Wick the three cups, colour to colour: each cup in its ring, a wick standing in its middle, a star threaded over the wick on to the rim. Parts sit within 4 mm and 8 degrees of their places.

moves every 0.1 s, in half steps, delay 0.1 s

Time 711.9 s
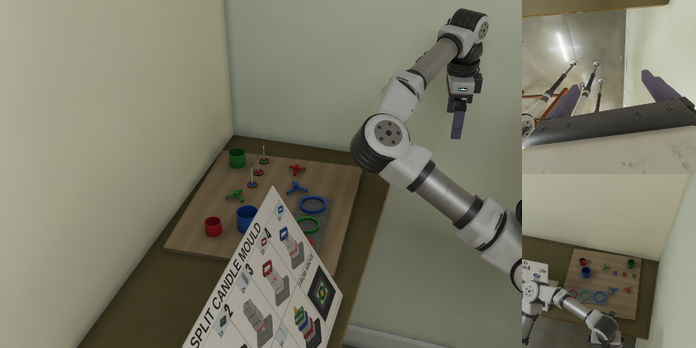C535 R603688560500600501516499599110e549657493

hold
B504498500
B513494500
B527487500
B539481500
B548477500
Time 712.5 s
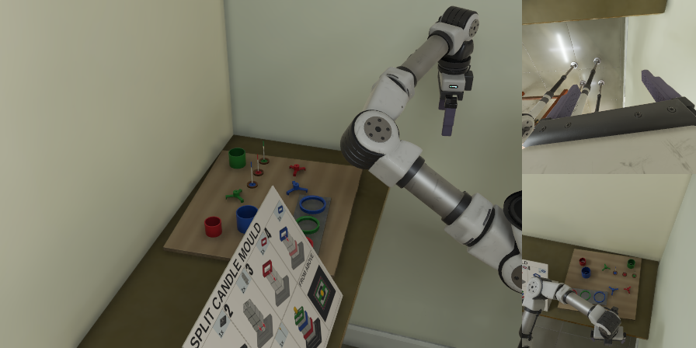C535 R596687565500600501516499599110e544657496

B554475500
B555474501
B553475501
B546478500
B537482500
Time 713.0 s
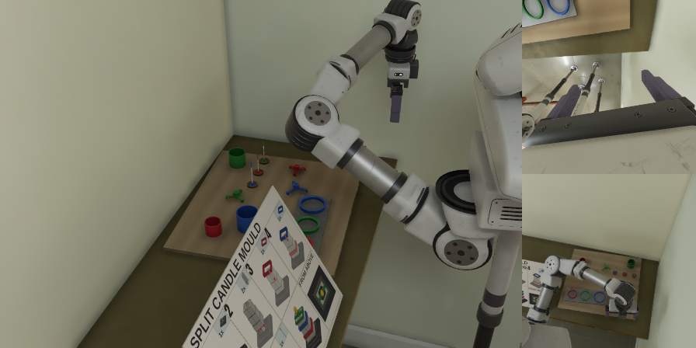C535 R570688582500600501516499599110e519657513

B525488500
B512494500
hold
hold
hold
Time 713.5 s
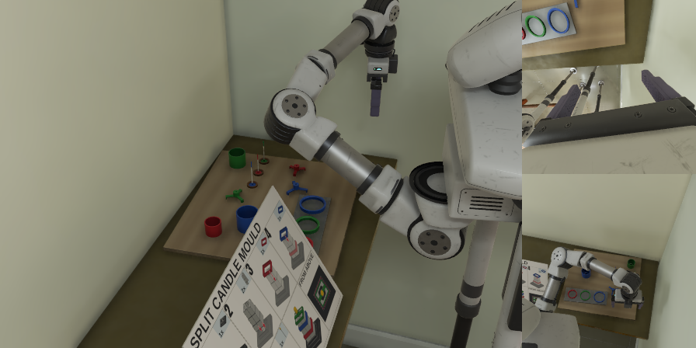C535 R562688588500600501516499599110e508657520

hold
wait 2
R500498500
R500490500e500490500
R500478500e500476500
R500464500e500464500
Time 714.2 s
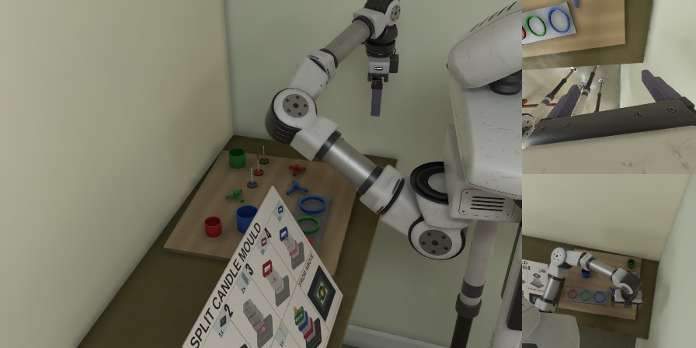C535 R562687588500600501516499599110e509657520

R500454500e502458499
R500450500e503456501
R500454500e501456502
R500456500e500456500
R500456500e500456500
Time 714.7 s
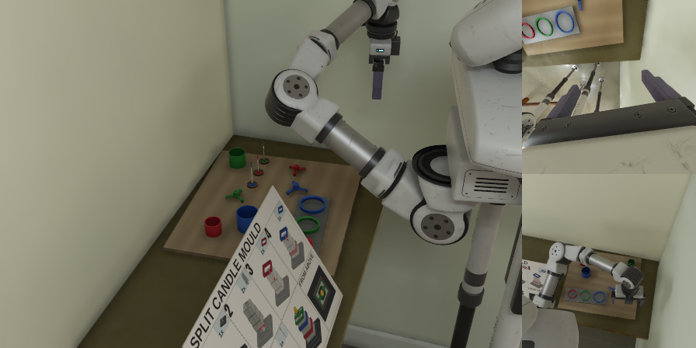C535 R562675588500600501516499599110e509646520

R500456500e500456500
R500456500e500456500
R500458500e500458500
R500460500e500458500
R500460500e500458500
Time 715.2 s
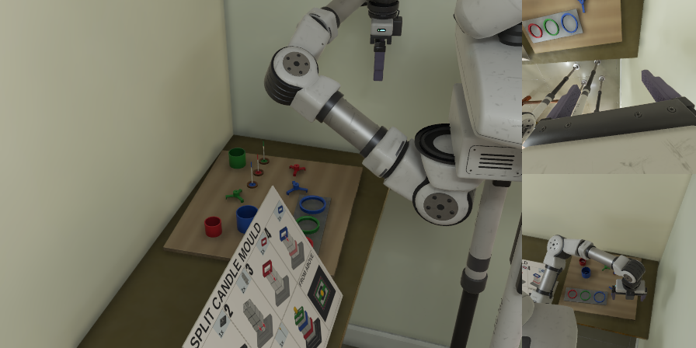C535 R562663588500600501516499599110e509634520

R500458500e500458500
R500458500e500458500
R500462500e498460501
R500472500e496464500
R500484500e497478499
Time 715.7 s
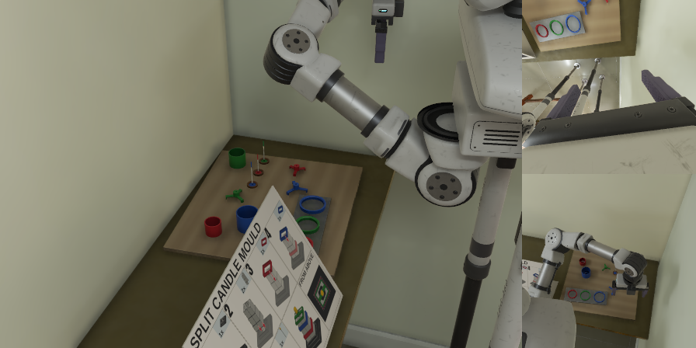C535 R562653588500600501516499599110e509623520

hold
R500500500
hold
hold
R500500500
R490506502
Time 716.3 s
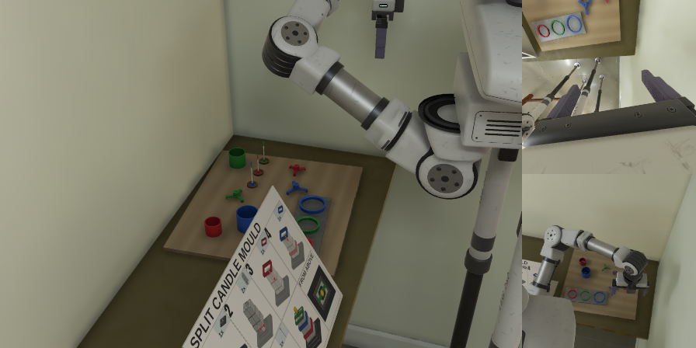C535 R562651588500600501516499599110e509620520

R471518504500498500500e489506485
R445536505e480510472
R418556504500496500500e471518456
R392574499500496500500e465526441
R372590488501496502500e462530425
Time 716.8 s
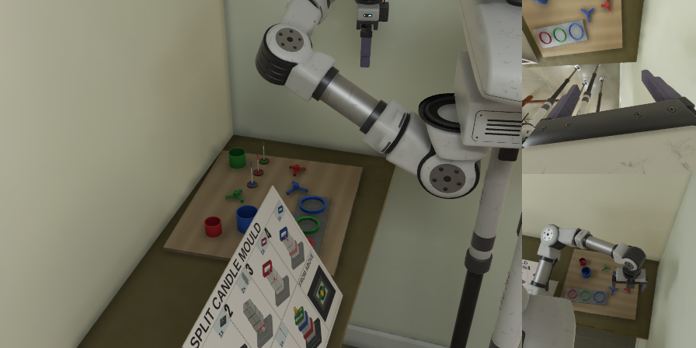C535 R552658589500600501514499599110e505623515

R356602473501496502500e462532412
R347612453e464538402
R347618434e471540392
R356622416e480540388
R372620402e489538389
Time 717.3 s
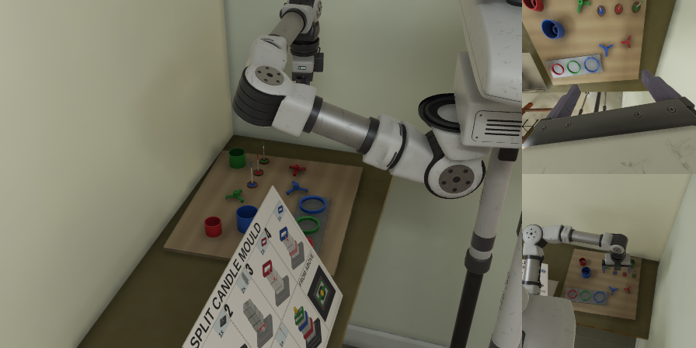C535 R514686580500600501512499599110e495632491

R390614394498502501500e496538394
R410602394498504501500e504534402
R432588404500504500500e509530414
R451572417500504500500e512524429
R468554435e511518447
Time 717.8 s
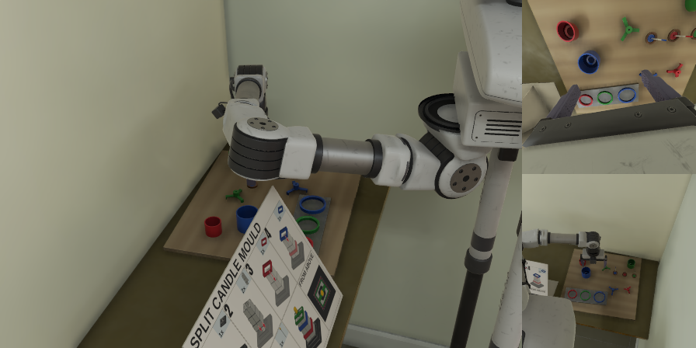C535 R487715554500600500514500599110e494642464

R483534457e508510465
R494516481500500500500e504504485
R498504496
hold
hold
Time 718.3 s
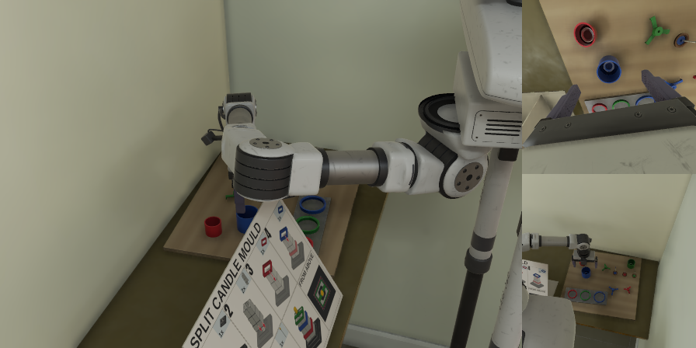C535 R482723544500600501516499599110e496645456

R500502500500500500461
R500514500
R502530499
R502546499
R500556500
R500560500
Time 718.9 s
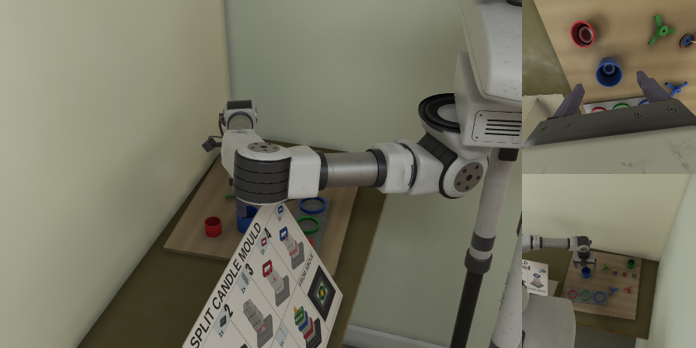C535 R482729544500600501516499599087e495648456

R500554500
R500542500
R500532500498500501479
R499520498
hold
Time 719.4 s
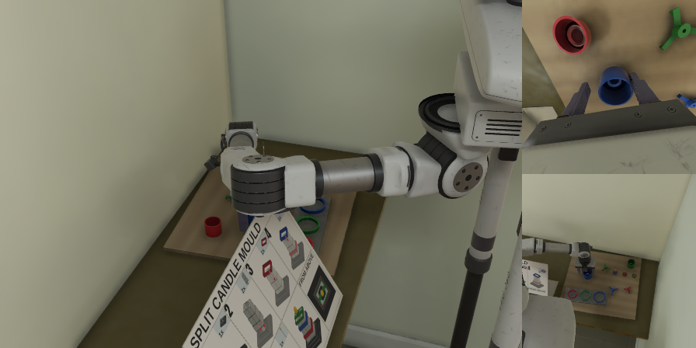C535 R482741544500600500516500599071e494654458

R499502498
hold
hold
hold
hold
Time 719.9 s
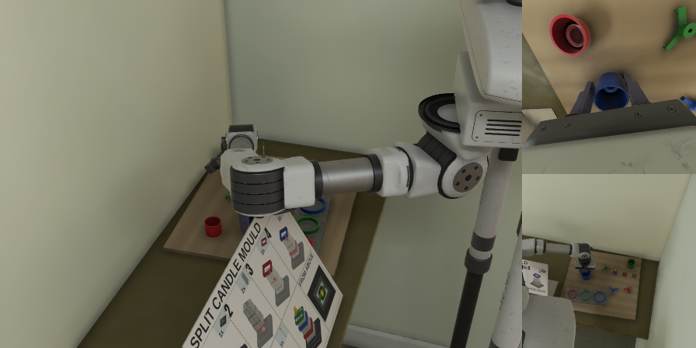C535 R482743544500600500516500599053e494655459

R500500500500500500496
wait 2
R503484501
R511470506
R536462517
R563462528
R581470538
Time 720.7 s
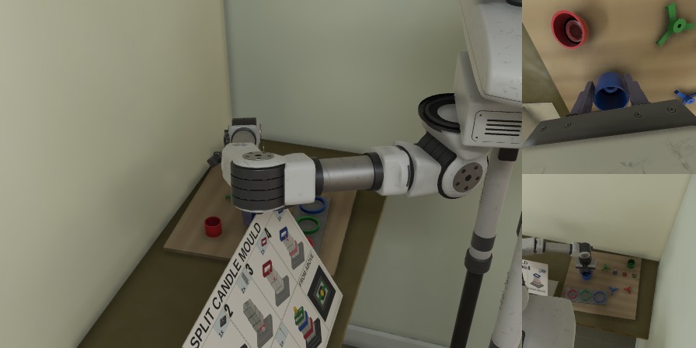C535 R485738545500600500516500599053e494652459

R589482541
R590490543
R590496543
R581500538
R569504530
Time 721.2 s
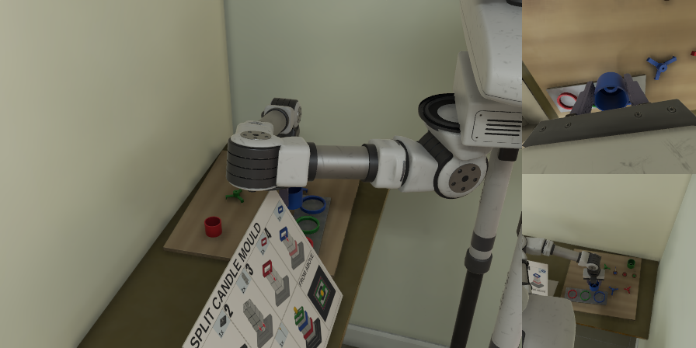C535 R508733556500600500516500599053e492649470

R547508520502500499500
R527510512
R511508504
hold
hold
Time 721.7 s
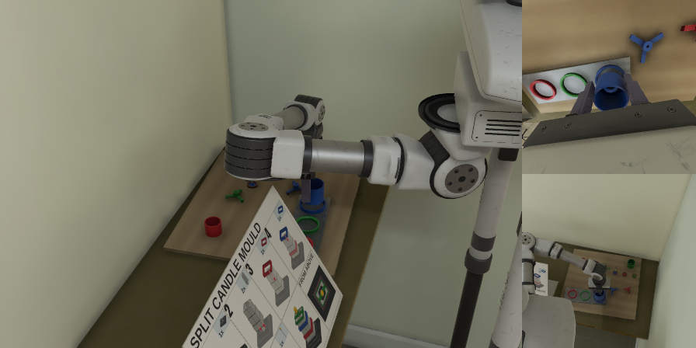C535 R519735561500600501516499599053e491650478

hold
R499506503
R499514503
R501518502
R500518500
R500514500
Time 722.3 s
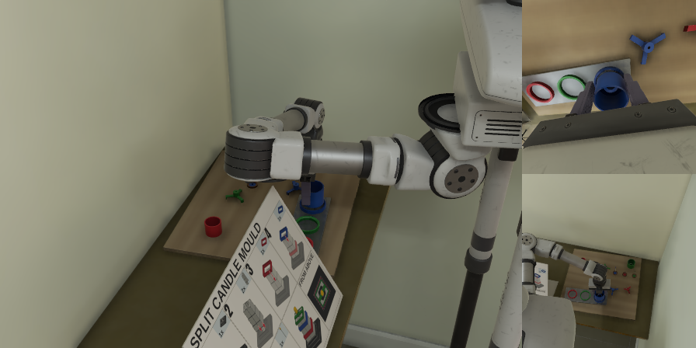C535 R519737561500600501516499599053e490652479

R500512500
hold
R500504500500500500516
hold
hold
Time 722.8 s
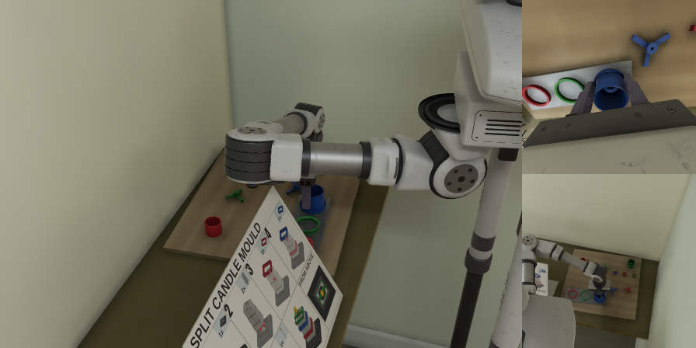C535 R519740561500600501516499599053e490653479

hold
hold
hold
hold
hold
R500484500
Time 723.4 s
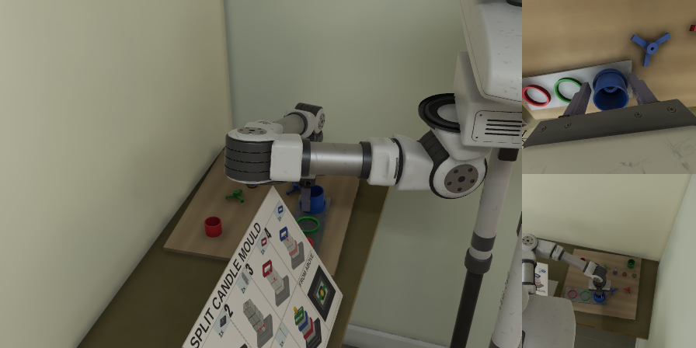C535 R519740561500600501516499599069e490653479

R498464501
R497444503
R493434508500500500495
R475438527
R456450549
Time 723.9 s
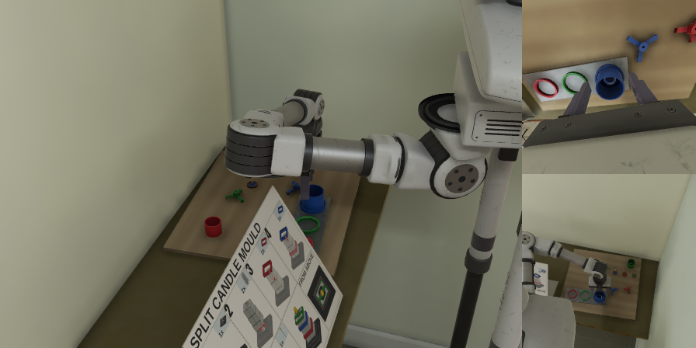C535 R519730562500600501516499599069e491647478

R444468565
R435484574
R432494577
R432500577
R432502577
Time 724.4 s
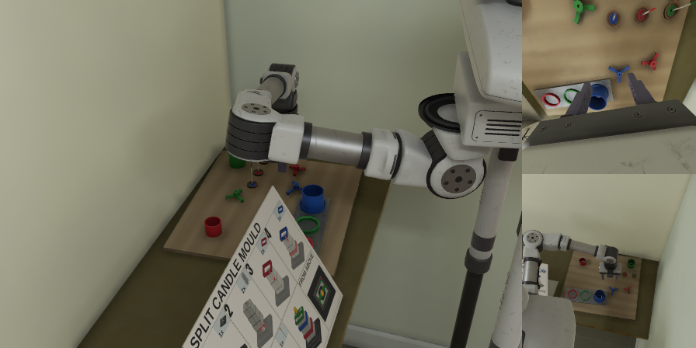C535 R504722578500600500516500599064e491647490

R430502578
R430502578
R430504578
R432512577
R435520574
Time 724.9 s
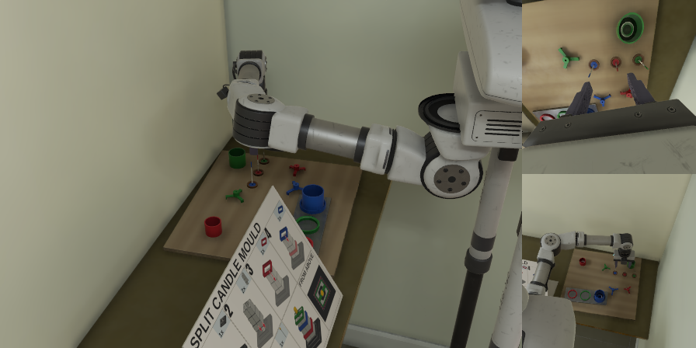C535 R486722599500600500516500599064e493652509

R444534561
R459544545
R477540526
R488530512
R495516502
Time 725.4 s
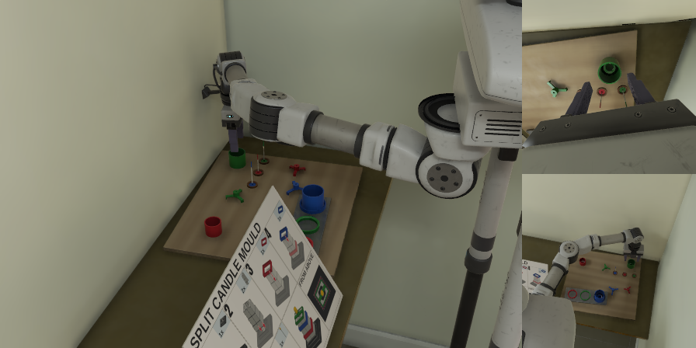C535 R473730613500600500516500599064e500660527

hold
hold
hold
R500516500
R500532500
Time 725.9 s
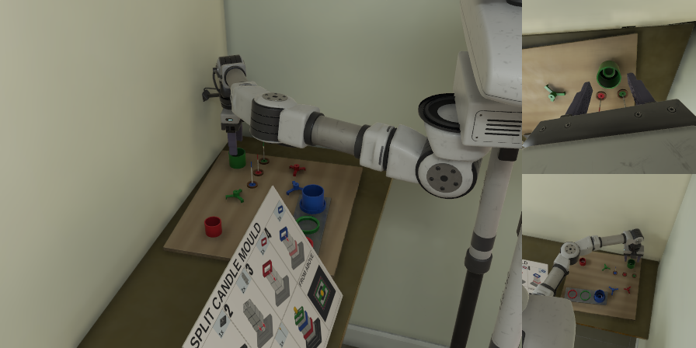C535 R473732613500600500516500599064e500661527

R502542499
R502542499
R500534500
R500522500
R500510500
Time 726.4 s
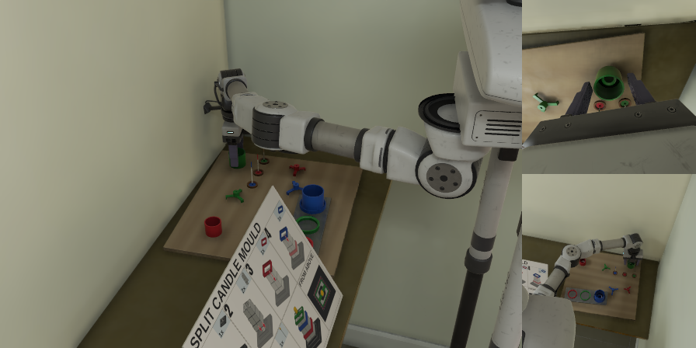C535 R473742613500600500516500599064e500666528

hold
hold
R500500500500500500479
hold
hold
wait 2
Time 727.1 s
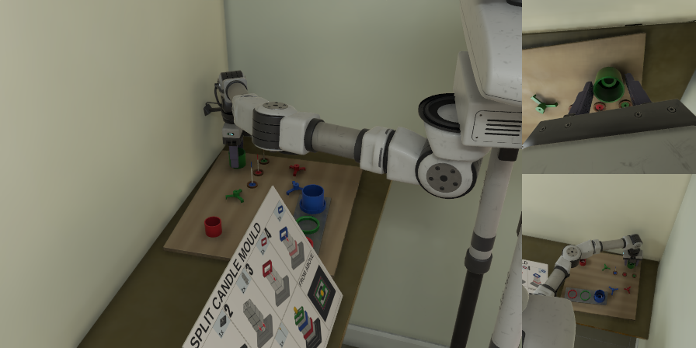C535 R473743613500600500516500599049e500667528

hold
hold
R500500500500500500495
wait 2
R500482500
R501458497
R503428492
R510412484500502500500
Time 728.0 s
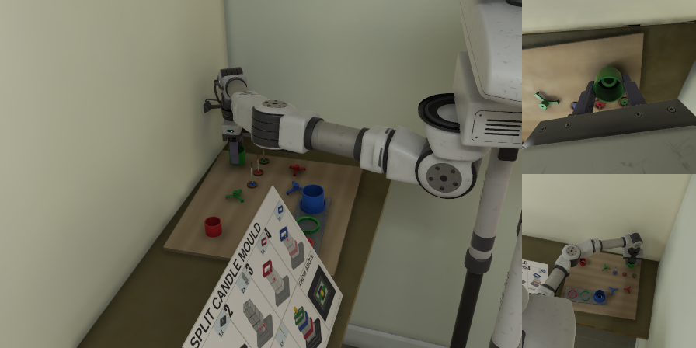C535 R473739613500600500516500599047e500665527

R519412469
R529426454
R539450436499502498500
R548470421
R556492411499502498500
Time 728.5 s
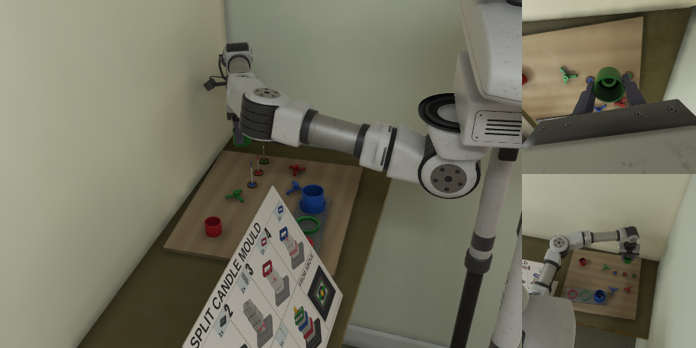C535 R479719603499600501517499599047e495652514

R558506405
R560514405499502498500
R560514405
R562514404499502498500
R562514404
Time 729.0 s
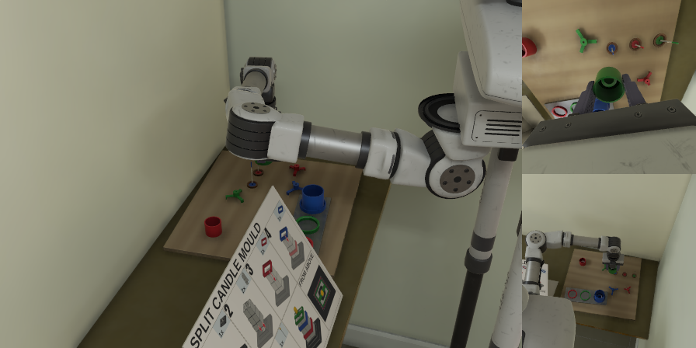C535 R494720579499600501519499598047e491647489

R560514405499502498500
R560516405
R558522405500504500500
R557528408
R548540423
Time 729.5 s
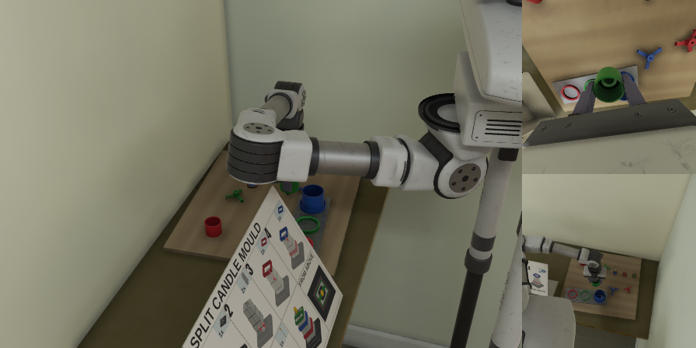C535 R510724554499600501521499598047e493645466

R539550441499502498500
R524546465
R509532485
R503518497
R500506500
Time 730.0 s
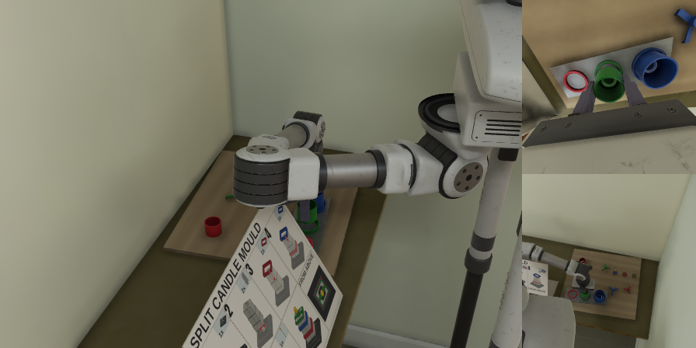C535 R518734540500600501522499597047e495649456

hold
hold
R500506500
R500512500
R500518500498502501500
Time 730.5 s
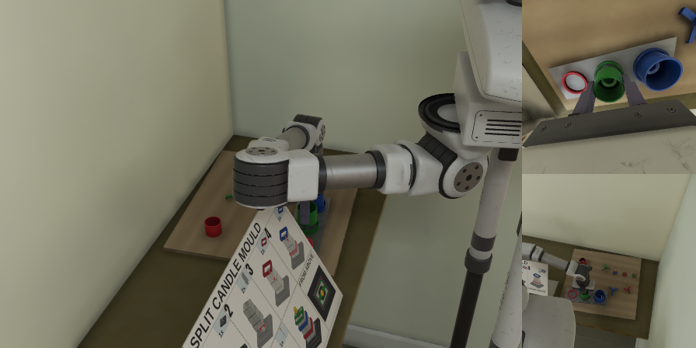C535 R518736540500600501522499597047e495649456

R500518500
R500514500500500500500
R500510500
R500508500
R500504500500500500516
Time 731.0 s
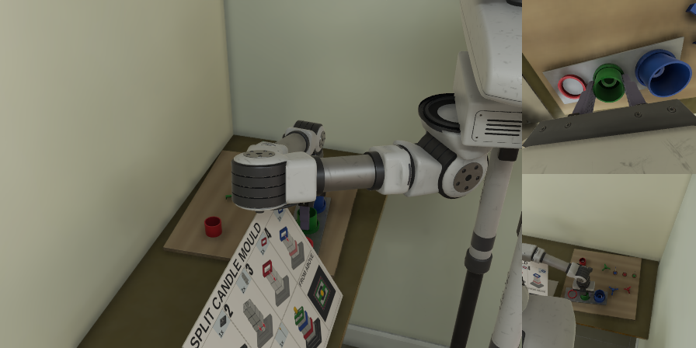C535 R518740540500600500523500597047e494652458

hold
hold
hold
hold
hold
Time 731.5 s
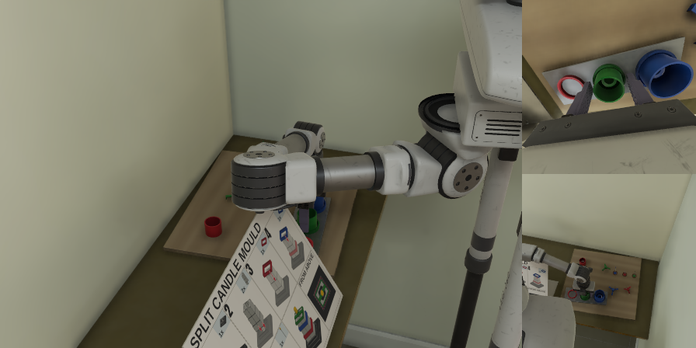C535 R518740540500600500523500597063e494652458

hold
hold
R500484500
R500464500
R491444500
R476436500500500500494
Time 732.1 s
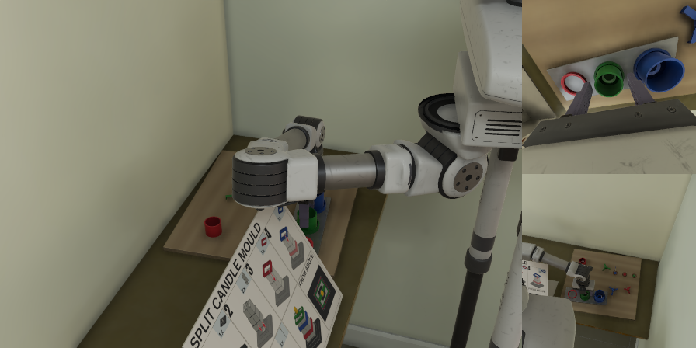C535 R518735540500600500523500597063e495650457

R447450500
R420470497
R401490499
R394502498
R394510498
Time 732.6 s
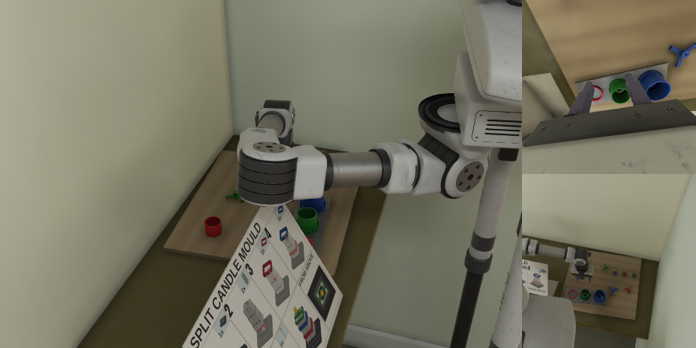C535 R499726540500600500523500597057e498644452

R395514497
R396516499
R396516499
R405518499
R420520499
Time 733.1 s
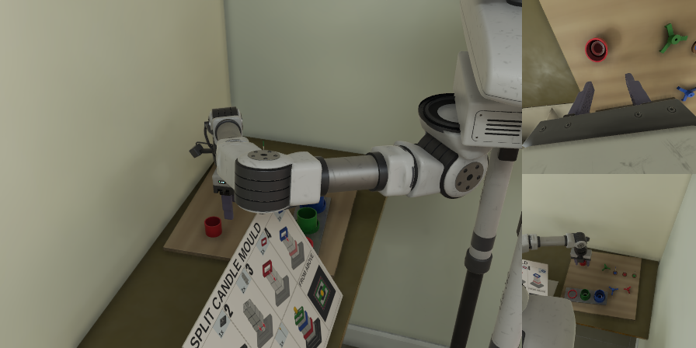C535 R472730540500600500523500597057e496649454

R447520500
R471518500
R487510501
hold
R500500500
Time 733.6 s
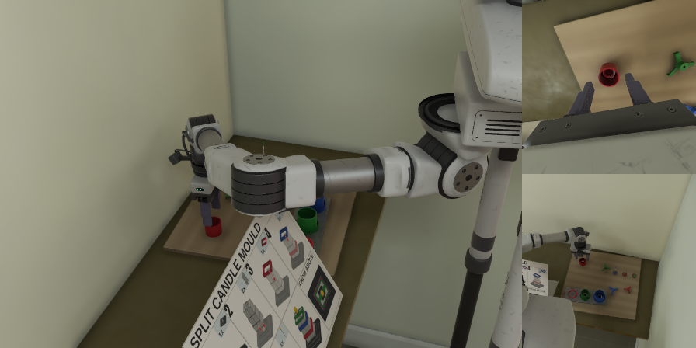C535 R461734540500600500523500597057e494654457

hold
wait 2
R500512500
R500526500
R500536500
R498536501
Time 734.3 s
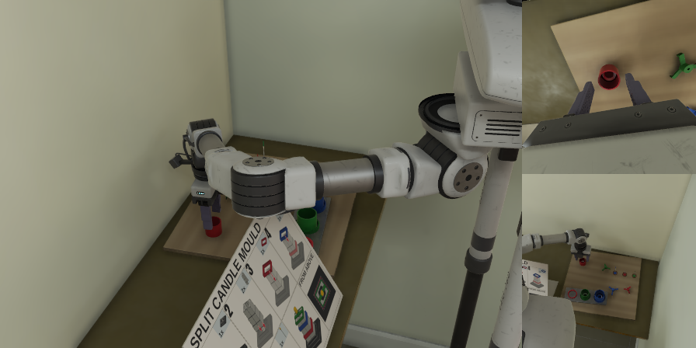C535 R462737539500600500523500597057e494655458

R498530501
R500518500
R502508499
hold
R500500500
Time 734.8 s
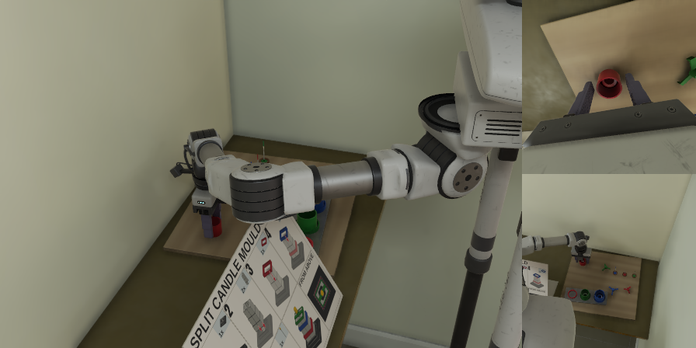C535 R461743539500600500523500597057e494658458

R500500500500500500479
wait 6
R500502500500500500495
hold
hold
R506490499
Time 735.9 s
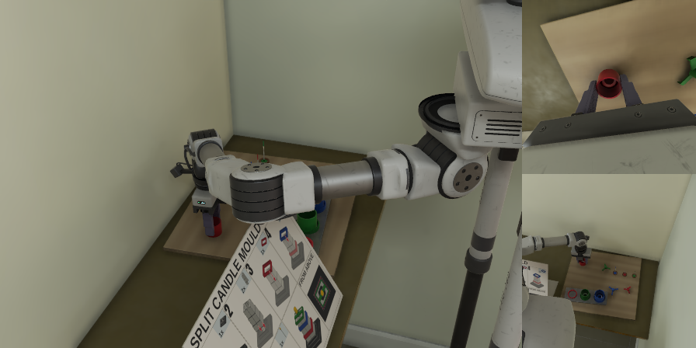C535 R461743539499600500523500597040e494658458

R515478495
R542472485
R571474477
R591480472
R598484469
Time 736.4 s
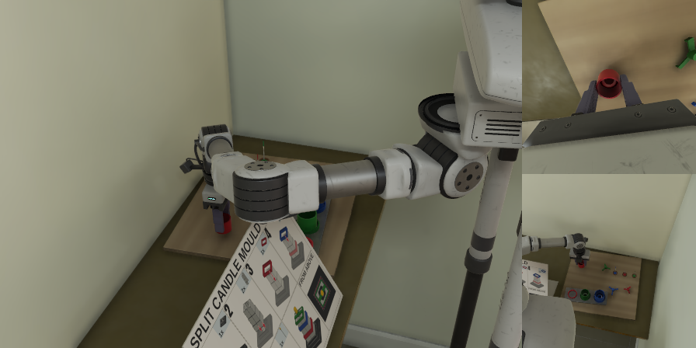C535 R470738537499600500523500597040e496654453

R600488468
R601488467
R601490467
R599490466e523492463
R590496470e519496465
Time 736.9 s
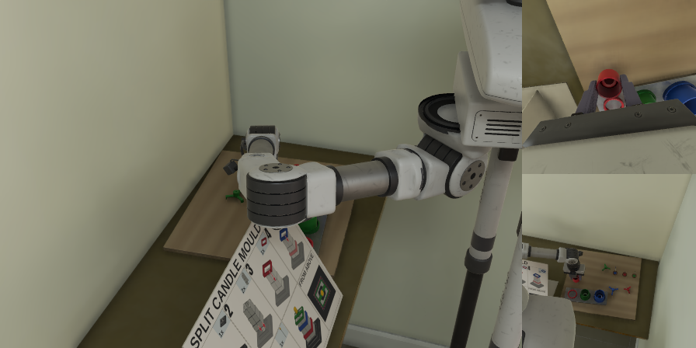C535 R496735528499600500523500597040e502648442

R577500476
R552506485
R531510490
R513508494502500499500
hold
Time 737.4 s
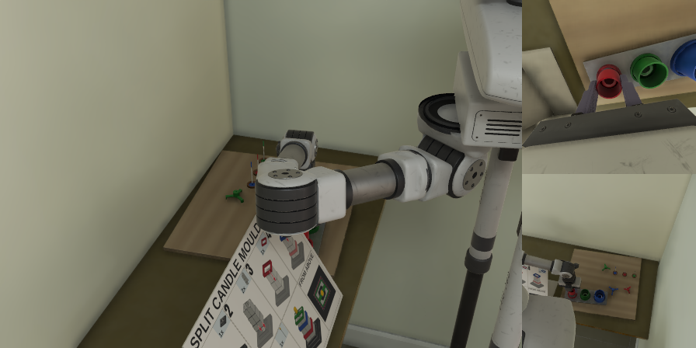C535 R513735523499600500523500597040e505647437

R500500500
hold
hold
R500506500
R500514500498500501500
R500518500
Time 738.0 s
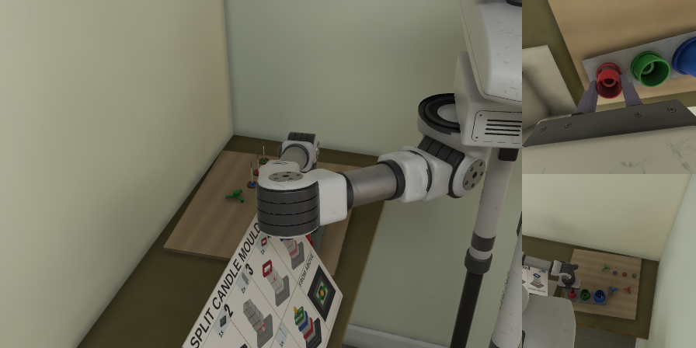C535 R514736522500600501523499597040e505648436

R501518502
R500516500
R498512501
R500506500
R500504500500500500516
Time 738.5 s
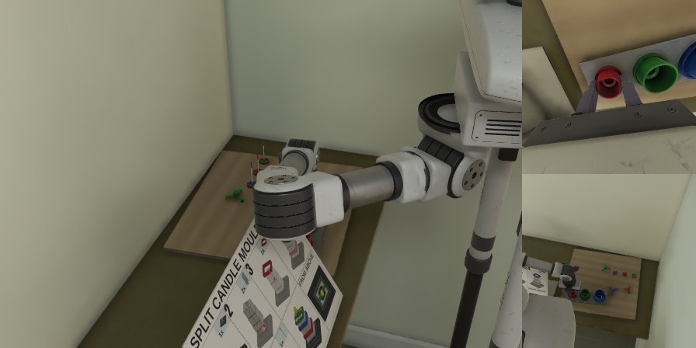C535 R514740522499600500523500597040e504650437

hold
hold
hold
hold
hold
R500480500
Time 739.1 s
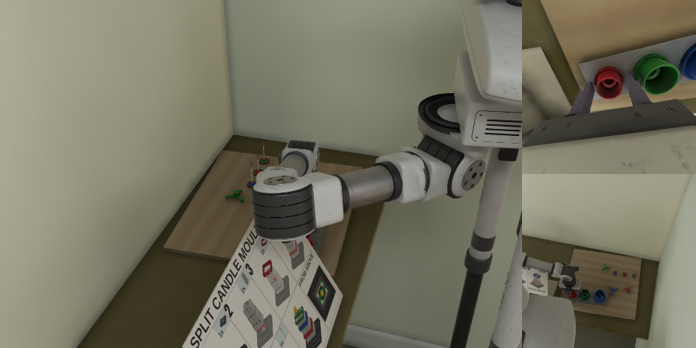C535 R514741522500600500523500597056e504651438

R499458503
R496434511
R489422525499500498464
R476428548
R465448573500500500500
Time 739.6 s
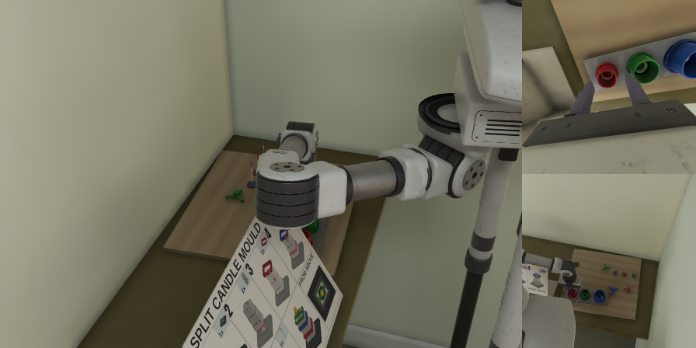C535 R513728525500600500523500597056e505643438

R458470592
R454486598
R453496600
R453500600
R452502601
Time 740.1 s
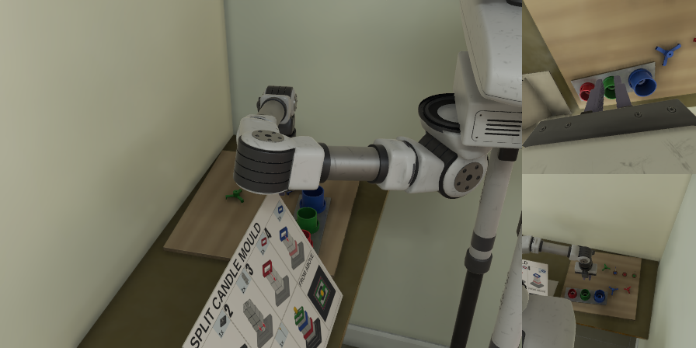C535 R502720548500600500523500597020e496642459

R452502601
R452504601
R453506600
R456508592
R461510579
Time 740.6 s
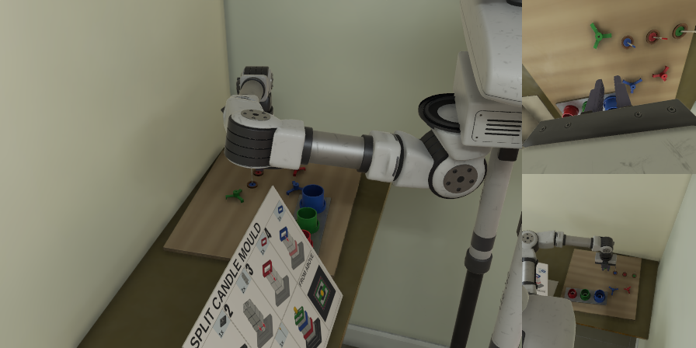C535 R490721575500600500523500597020e491647485

R474514554
R485514531
R492510512
hold
hold
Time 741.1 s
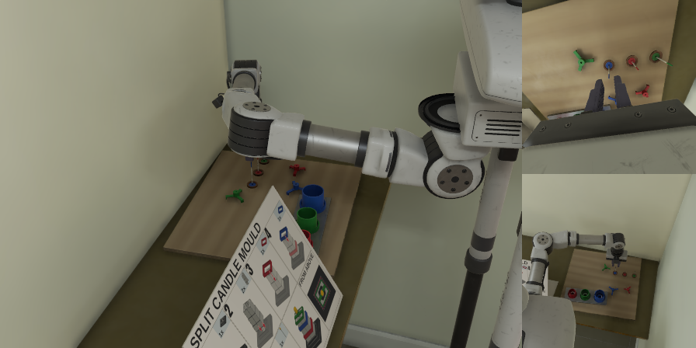C535 R484724587500600500523500597020e491651498

hold
R500512500
R500524500
R500534500
R498534501
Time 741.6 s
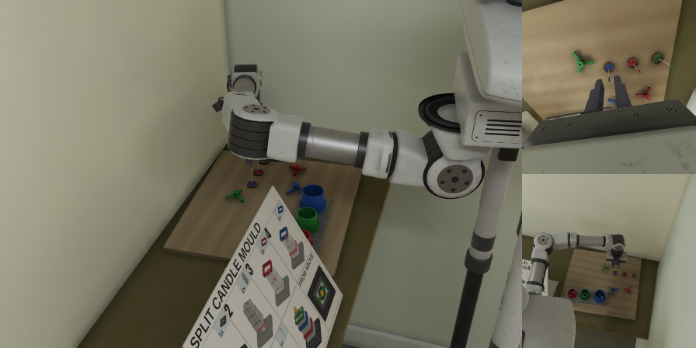C535 R484727587500600500523500597020e491652498

R500526500
R500516500
R500508500502500499500
hold
hold
